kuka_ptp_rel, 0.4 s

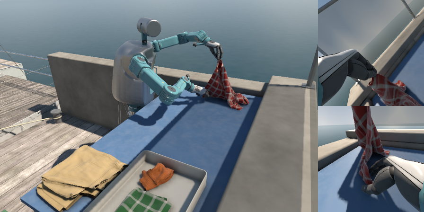R joints 71 42 -86 120 13 -63 128, 533 -61 42, 24 62 -75, 93 -37 0, 42, tips 15 19 124, 21 76 126, 4 75 126. L joints 114 22 -85 88 68 -43 36, 626 -51 322, 34 -32 -88, -64 61 -47, 0, tips 14 -43 124, 21 -49 125, 4 -46 125. Torso joints 227. Base. Camera 396 -1632 752, -11 88 -46, 99 11 -3

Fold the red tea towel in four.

R: PTP_REL {A1 -0.12, A2 -0.75, A3 0.17, A4 -0.23, A5 -0.19, A6 -0.94, A7 0.33}
